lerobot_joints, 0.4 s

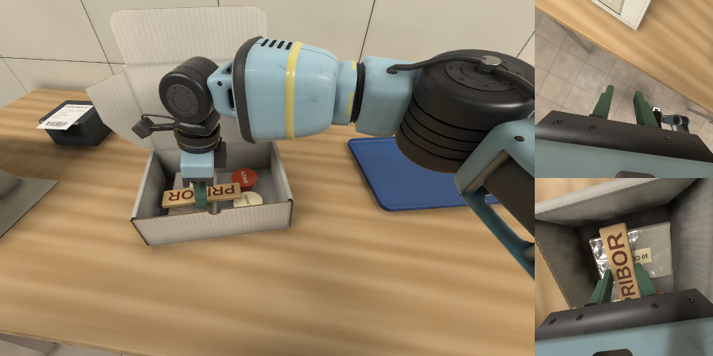R joints 131 4 -97 73 102 -78 -22, 559 57 846, 1 14 -99, 100 -2 1, 38. L joints 146 109 -82 135 97 -97 26, 332 462 948, 35 -2 -94, -1 -100 1, 36. Torso joints 298. Base. Head -10 45. Camera 227 -14 1201, 70 -12 -71, -17 -98 0
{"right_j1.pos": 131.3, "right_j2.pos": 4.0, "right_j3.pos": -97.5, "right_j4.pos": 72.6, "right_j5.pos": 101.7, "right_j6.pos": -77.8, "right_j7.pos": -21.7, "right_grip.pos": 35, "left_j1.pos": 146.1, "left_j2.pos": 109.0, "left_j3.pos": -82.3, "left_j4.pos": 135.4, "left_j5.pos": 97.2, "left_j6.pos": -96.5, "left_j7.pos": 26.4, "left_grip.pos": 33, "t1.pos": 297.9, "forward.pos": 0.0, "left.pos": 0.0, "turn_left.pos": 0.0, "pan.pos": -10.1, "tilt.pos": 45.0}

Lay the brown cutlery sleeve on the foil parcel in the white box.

{"right_j1.pos": 131.0, "right_j2.pos": 3.5, "right_j3.pos": -97.7, "right_j4.pos": 71.7, "right_j5.pos": 101.5, "right_j6.pos": -78.0, "right_j7.pos": -22.1, "right_grip.pos": 49, "left_j1.pos": 145.2, "left_j2.pos": 102.5, "left_j3.pos": -81.7, "left_j4.pos": 133.6, "left_j5.pos": 98.3, "left_j6.pos": -96.7, "left_j7.pos": 26.7, "left_grip.pos": 45, "t1.pos": 297.8, "forward.pos": 0.0, "left.pos": 0.1, "turn_left.pos": 0.0, "pan.pos": -10.1, "tilt.pos": 45.0}
